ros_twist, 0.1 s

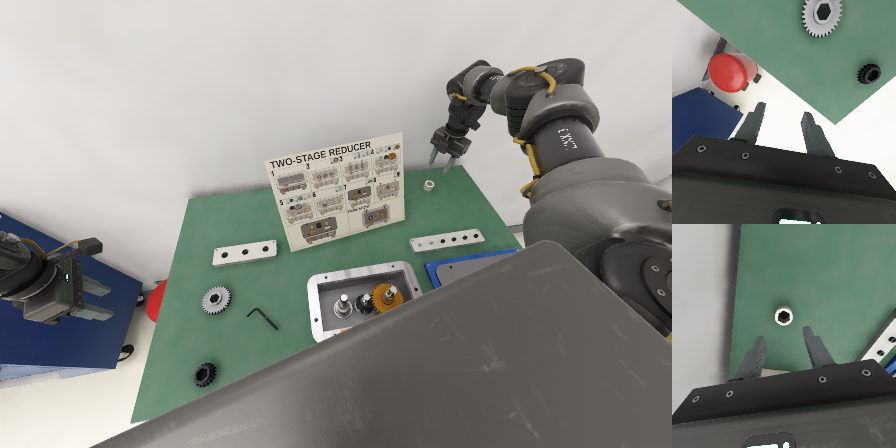R 564 -619 120, 0 0 -100, -96 -30 0, 51. L 430 379 182, 0 0 -100, -98 -22 0, 51. Base. Camera 116 -28 668, 53 -22 -82, -38 -92 0

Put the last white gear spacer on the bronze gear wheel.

right_twist: {linear: {x: 0.002, y: 0.004, z: -0.107}, angular: {x: 0.00, y: 0.00, z: 0.00}}
right_gripper: {position: 0.052}
left_twist: {linear: {x: 0.000, y: 0.000, z: 0.000}, angular: {x: 0.00, y: 0.00, z: 0.00}}
left_gripper: {position: 0.051}
cmd_vel: {linear: {x: 0.000, y: 0.000}, angular: {z: 0.00}}
